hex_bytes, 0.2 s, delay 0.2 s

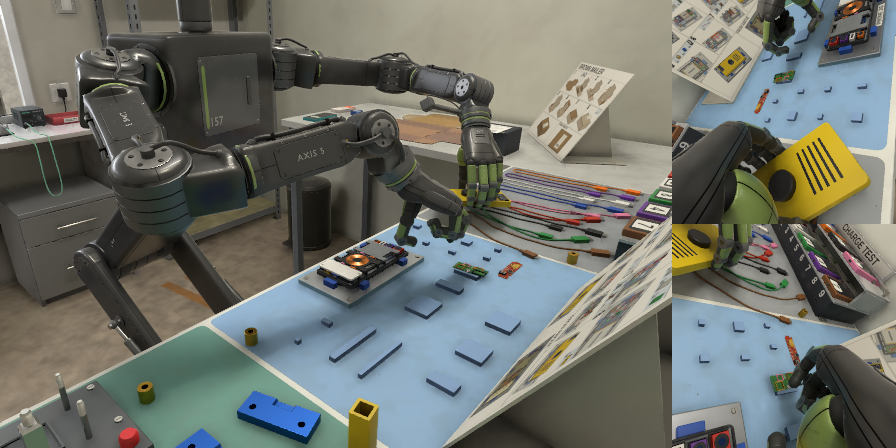R 159 340 692, 4 100 2, 99 -5 14, 31, tips 15 15 108, 16 79 108, 7 43 74, -10 40 66, -22 39 59. L 277 335 927, -3 100 0, -2 0 100, 67, tips 14 -8 125, 20 -90 125, 4 -91 125, -13 -91 122, -27 -85 109. Base. Camera 388, 0 40 92, 100 -1 0

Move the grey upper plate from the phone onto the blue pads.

8257427FC8137F69E9AC980080080080080080080080080080080080080080080080080080080080080072F800800800800800800800800800800800800800800800800800800
